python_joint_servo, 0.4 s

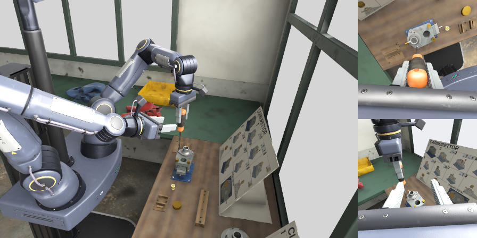R joints -38 1 -13 131 107 22 44, 400 22 313, 55 78 -30, 82 -57 0, 54. L joints 36 34 79 94 132 -95 -161, 428 178 253, 0 0 -100, -47 -88 0, 33. Torso joints 455. Base. Camera 564 -691 757, -14 85 -50, 98 20 5
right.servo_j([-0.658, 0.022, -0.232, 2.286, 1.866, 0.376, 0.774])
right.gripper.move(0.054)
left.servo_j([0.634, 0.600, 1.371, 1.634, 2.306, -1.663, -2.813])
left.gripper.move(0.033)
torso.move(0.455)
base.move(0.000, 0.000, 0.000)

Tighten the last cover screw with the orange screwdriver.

right.servo_j([-0.659, 0.022, -0.232, 2.286, 1.866, 0.376, 0.775])
left.servo_j([0.624, 0.574, 1.350, 1.620, 2.331, -1.662, -2.713])
left.gripper.move(0.000)
